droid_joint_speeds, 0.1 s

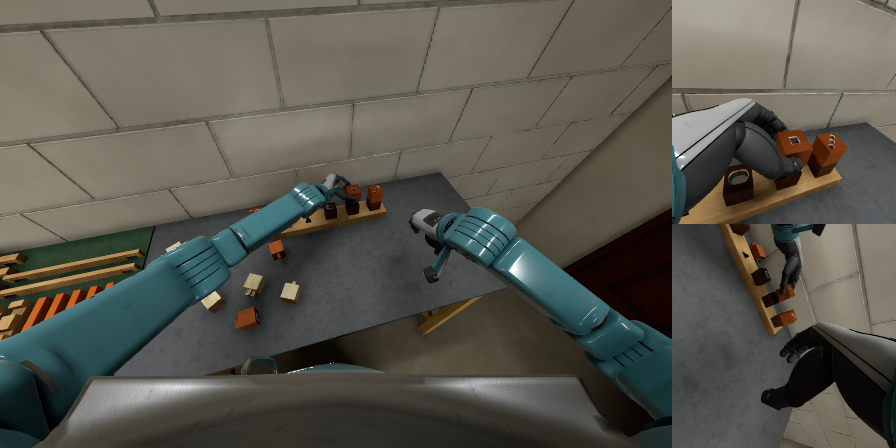R joints 22 42 -38 132 13 -89 20, 414 -229 178, 15 -35 -92, 91 41 -1, 59, tips 15 10 124, 21 84 125, 4 84 125. L joints 51 4 -60 52 21 -23 88, 634 -50 122, 20 -74 -64, -97 -26 -1, 34, tips 16 -22 124, 21 -71 125, 4 -71 125. Torso joints 432. Base. Camera 107 0 641, 61 0 -79, 0 -100 0

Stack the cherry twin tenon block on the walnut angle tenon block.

[0.00, 0.00, 0.00, 0.00, 0.00, 0.00, 0.00, 0.38, 0.000, 0.000, 0.000, 0.000, 0.000, 0.000, 0.000, 0.000, 0.000, 0.01, -0.02, -0.01, -0.06, 0.02, 0.03, -0.02, 0.80, 0.000, 0.000, 0.000, 0.000, 0.000, 0.000, 0.000, 0.000, 0.000, 0.000, 0.000, 0.000, 0.00]
